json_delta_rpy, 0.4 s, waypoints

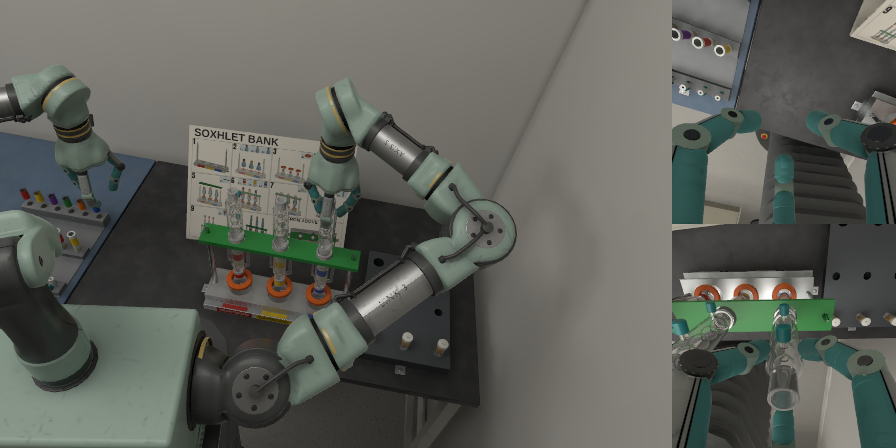R 398 -320 346, 0 0 -100, -65 -76 0, 27, tips 0 -22 146, 19 11 146, -19 10 146. L 497 158 269, 0 0 -100, 64 -77 0, 44, tips 0 30 147, 26 -15 147, -26 -15 147. Base. Camera -226 -254 1008, 67 -9 -74, -2 -99 10

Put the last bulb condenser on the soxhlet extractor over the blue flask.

{"right": {"position": {"x": 0.0, "y": -0.1, "z": -22.7}, "rotation": {"roll": 0.0, "pitch": -0.1, "yaw": 0.0}, "grip": 0.09, "thumb": {"thumb_x": 0.0, "thumb_y": 5.2, "thumb_z": -2.0}, "index": {"index_x": -7.7, "index_y": -3.3, "index_z": -3.6}, "middle": {"middle_x": 7.0, "middle_y": -3.8, "middle_z": -3.2}}, "left": {"position": {"x": 0.0, "y": -0.2, "z": 0.1}, "thumb": {"thumb_x": 0.0, "thumb_y": 0.1, "thumb_z": 0.0}, "index": {"index_x": -0.2, "index_y": -0.1, "index_z": 0.1}, "middle": {"middle_x": -0.2, "middle_y": -0.3, "middle_z": 0.2}}, "base": {"forward": -0.1, "left": 0.1, "turn_left": 0.0}}
